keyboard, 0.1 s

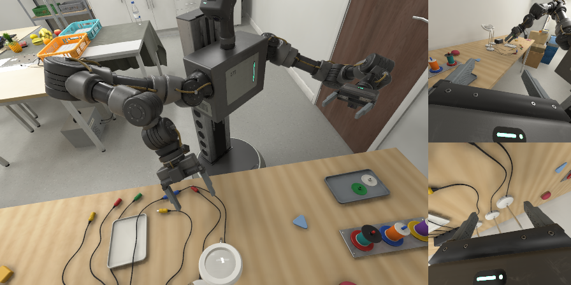R -105 524 271, 36 76 -54, 93 -28 23, 100. L 394 462 550, -80 7 -60, -58 13 80, 103. Camera 630, -7 73 68, 100 9 0

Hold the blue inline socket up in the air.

R> a3 f2 w3 i1 q3 j2 x2 L> a9 f2 s4 k1 l1 x2
